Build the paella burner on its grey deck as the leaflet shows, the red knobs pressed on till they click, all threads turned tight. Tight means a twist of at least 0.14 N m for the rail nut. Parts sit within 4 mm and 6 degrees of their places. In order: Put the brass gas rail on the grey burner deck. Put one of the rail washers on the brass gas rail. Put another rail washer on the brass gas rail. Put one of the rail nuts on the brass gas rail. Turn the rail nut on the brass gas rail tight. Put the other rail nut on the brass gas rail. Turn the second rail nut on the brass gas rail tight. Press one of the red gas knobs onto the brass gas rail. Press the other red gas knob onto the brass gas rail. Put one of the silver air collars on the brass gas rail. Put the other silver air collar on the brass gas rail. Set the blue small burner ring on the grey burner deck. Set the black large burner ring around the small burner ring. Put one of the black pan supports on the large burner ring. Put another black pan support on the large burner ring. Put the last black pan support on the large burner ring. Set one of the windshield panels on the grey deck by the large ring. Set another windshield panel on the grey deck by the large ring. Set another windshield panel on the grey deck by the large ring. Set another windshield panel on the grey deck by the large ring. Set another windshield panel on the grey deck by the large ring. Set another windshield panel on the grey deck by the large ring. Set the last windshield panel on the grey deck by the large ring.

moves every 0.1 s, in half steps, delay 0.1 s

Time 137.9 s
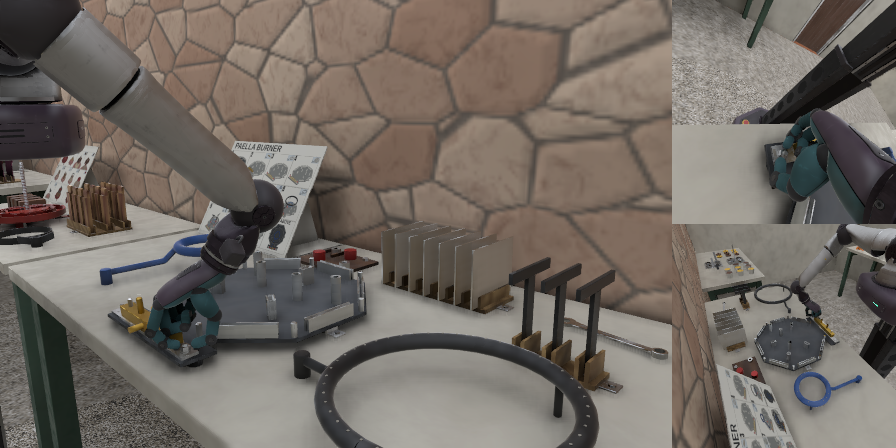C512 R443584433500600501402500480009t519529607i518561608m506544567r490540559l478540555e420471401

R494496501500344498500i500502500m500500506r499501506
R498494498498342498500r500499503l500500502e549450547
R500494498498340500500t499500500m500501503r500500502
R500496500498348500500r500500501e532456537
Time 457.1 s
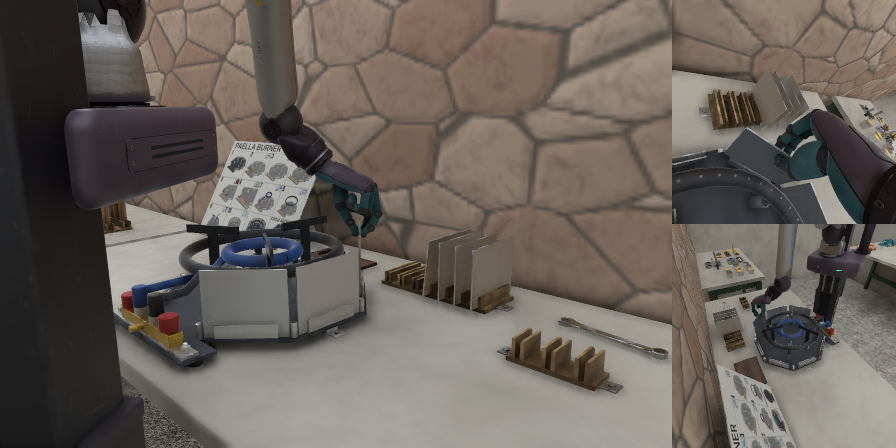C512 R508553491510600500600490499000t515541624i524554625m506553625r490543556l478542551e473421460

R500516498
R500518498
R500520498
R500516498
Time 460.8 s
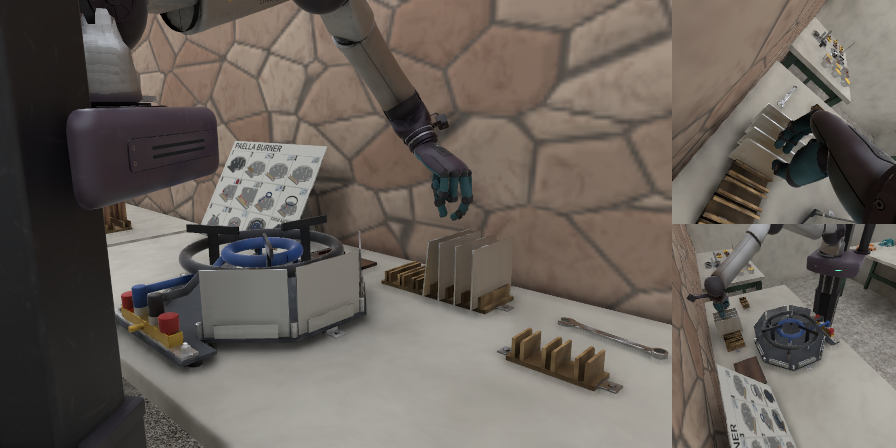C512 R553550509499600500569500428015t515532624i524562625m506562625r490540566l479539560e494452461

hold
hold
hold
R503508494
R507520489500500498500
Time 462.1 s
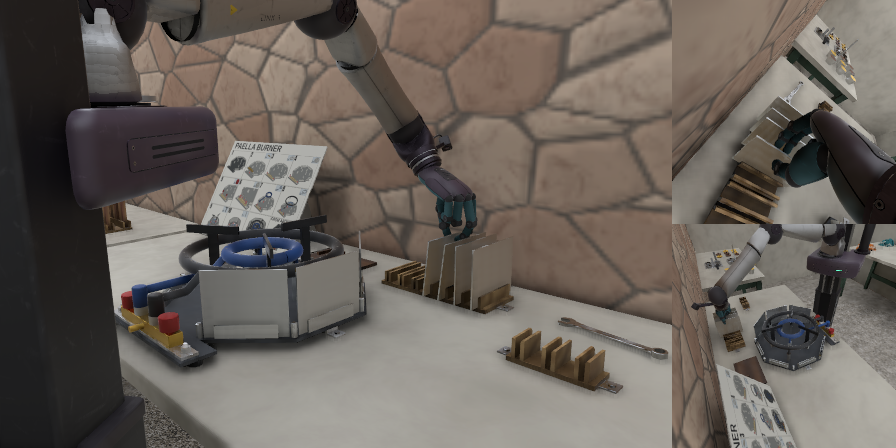C512 R555561508500600500569500428014t515532624i524562625m506561625r490540566l479539560e495461462

hold
Rt500504500i500495500m500496500
hold
Rt500504500i500494500m500496500
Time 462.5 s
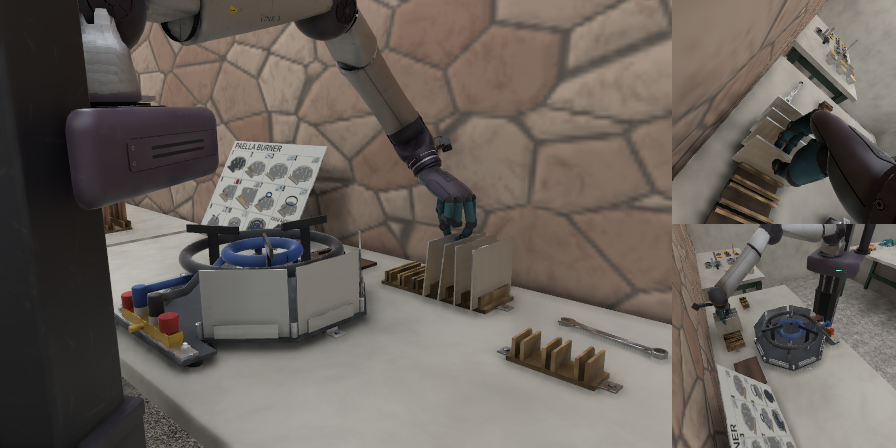C512 R555561507500600500569499428010t515534624i524559626m506558625r490540566l479539560e495461462

Rt500504500i500494499m500496500
Rt500504500i500494499m500496500
Rt500504500i500496500m500496500
Rt500503499i499499500m500500499
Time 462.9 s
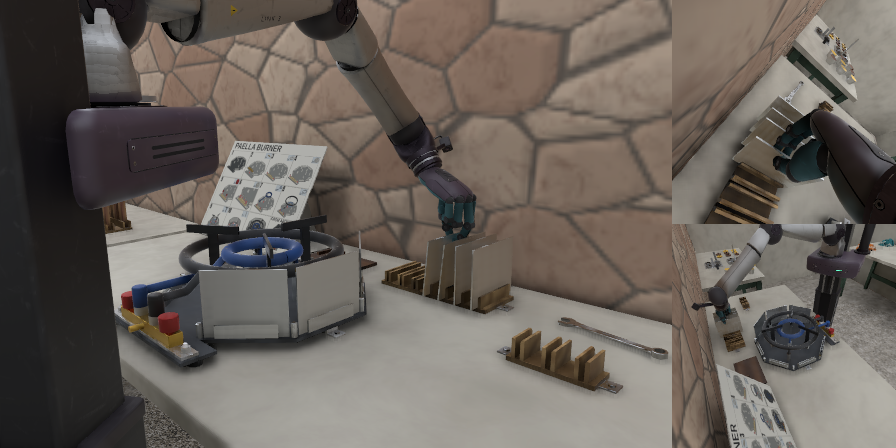C512 R556561507500600500569500428001t515537625i524553625m506553625r490540566l479539560e495461462

Rt501509496i498497498m500498498r500500498l500500498
Rt502515494i498494497m499495497r500500497l501500497
Rt502515494i498492497m499493497r500500497
R498494498r500500497l501501497
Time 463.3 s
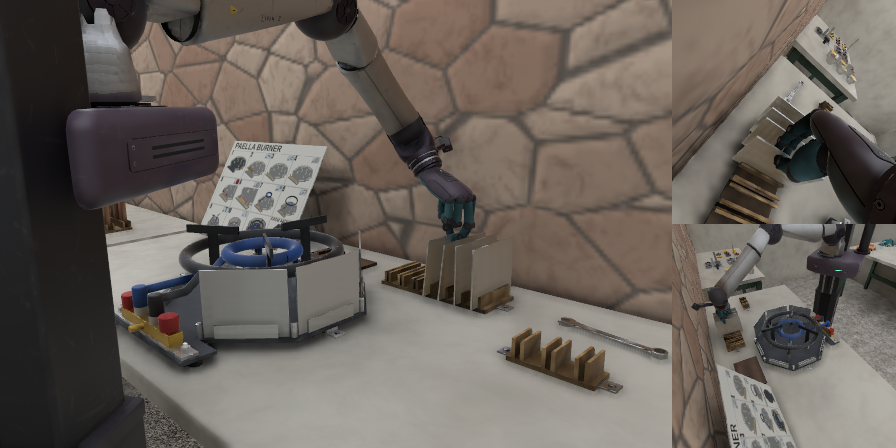C512 R555561507500600500569500428000t515540623i523553625m506553624r490540564l479539557e495461462

R498480498t501514495r500500497
R498462498r500500497l500500498
R496442498r500500497l500500498
R488430501500494500500
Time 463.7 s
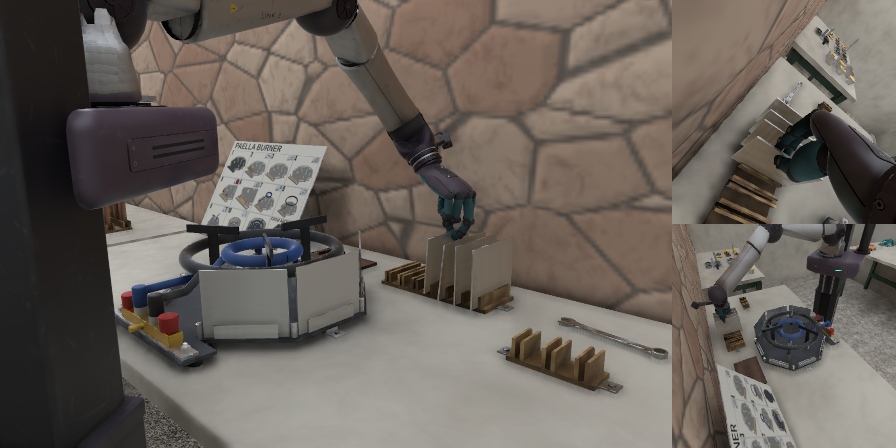C512 R555559507500600500569500428000t515539624i523552625m506553625r490540560l479540554e495459462

R465426512500476500500r500501497l500501498e479416496
R436426521498454500500
R407424532496432498500
R385422536494416499500r499501499l500501499
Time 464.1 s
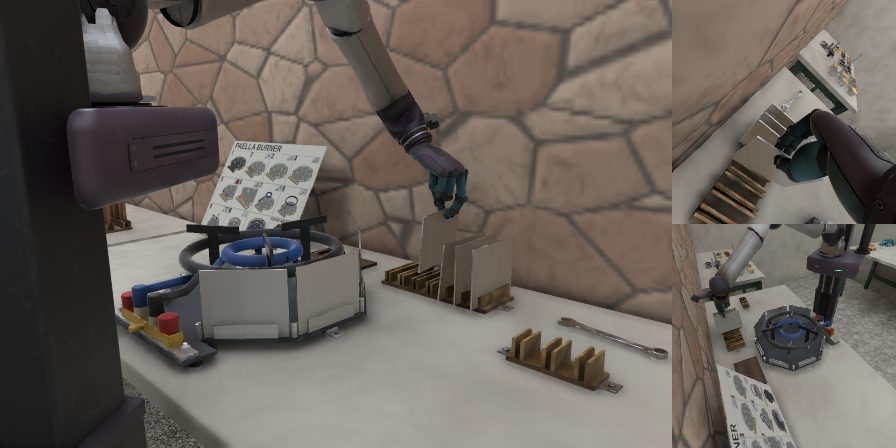C512 R550548510500600500579499439000t515539624i523552625m506553625r490541557l479541552e493447461

R371418539494408497500
R365418540496404496500
R366416542496402496500r500502499
R366418542496402496500
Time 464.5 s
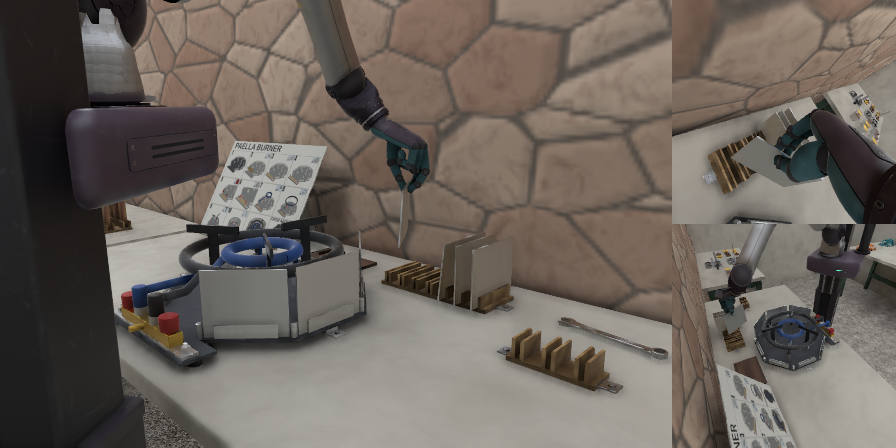C512 R531536516503600497599496484000t515539624i523552625m506553625r490542556l478541551e483427458

R368428542498404496500
R369442540498406496500
R379472537500412496500
R389504534500420496500
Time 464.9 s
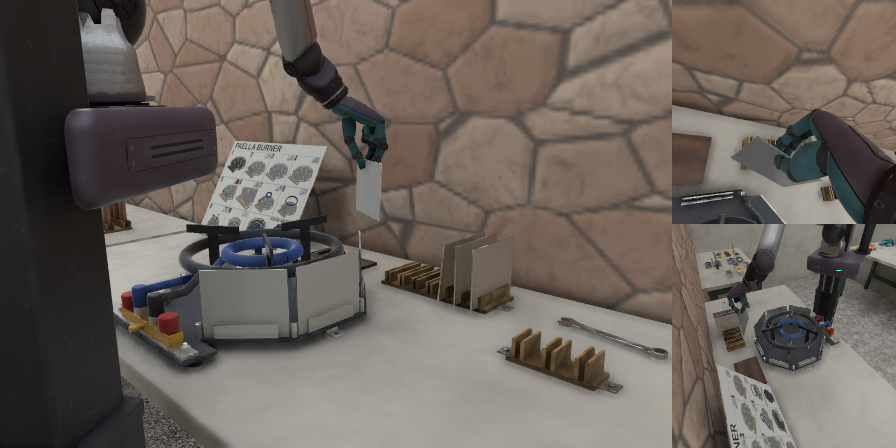C512 R511525523507600498593494535000t515540624i523553625m506553625r490543556l478541551e474412451

R412548525500436496500
R434584519500452498500
R457606510500468500500
R476612504
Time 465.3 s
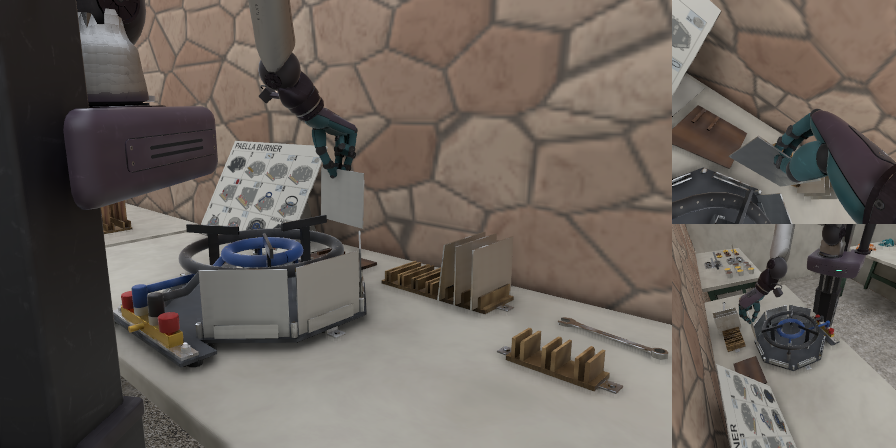C512 R497533528509600501576492565000t515540624i523553625m506553625r490543556l478541551e471412453

R488596499
R496574498
R498544498
R500522498
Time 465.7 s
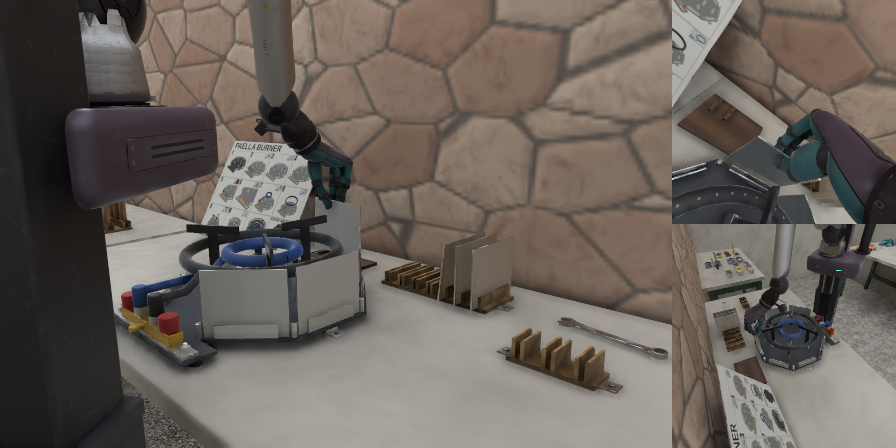C512 R495548529509600501572493569000t515540624i523553625m506553625r490543556l478541551e474422461

hold
hold
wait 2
R497498494500500498500
R495500492500500496500
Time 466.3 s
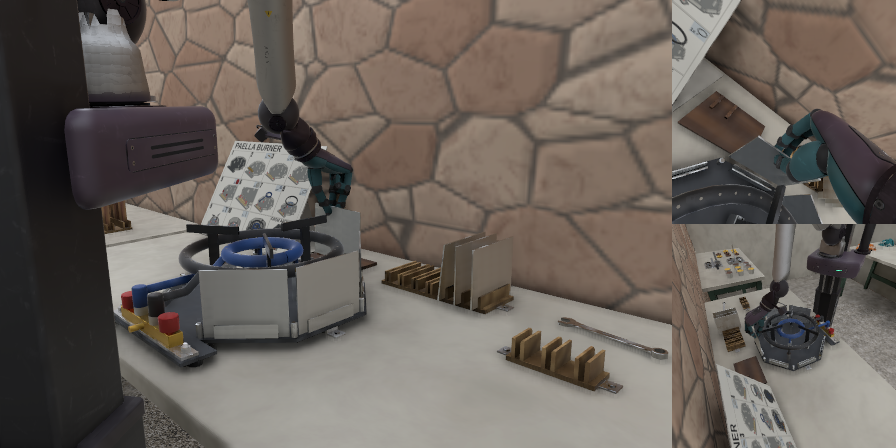C512 R495550529509600501572492569000t515540624i523553625m506553625r490543556l478541551e474424462

R491504489501500494500
R489506489501502494500
R489506489501502494500
R491506491
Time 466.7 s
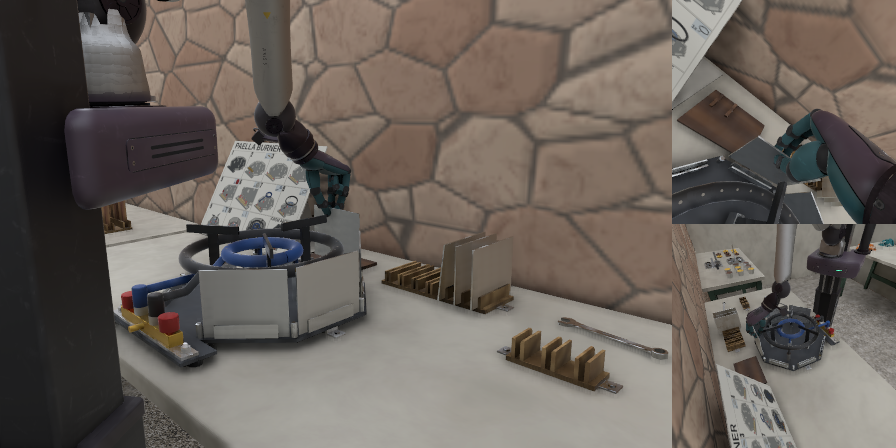C512 R494551528512599502572490568000t515540624i523553625m506553625r490543556l478541551e474425463

R495504492
R498506496500500498500
R500506496t500513495i499492496
R500510498
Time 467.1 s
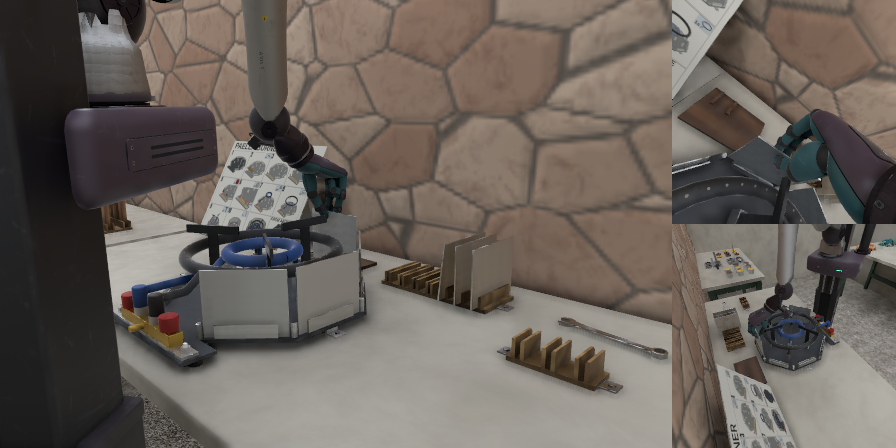C512 R493553527513599502572489568000t515540624i523553625m506553625r490543556l478541551e473426464

R500512498
R500516498
R500520498
R500520498
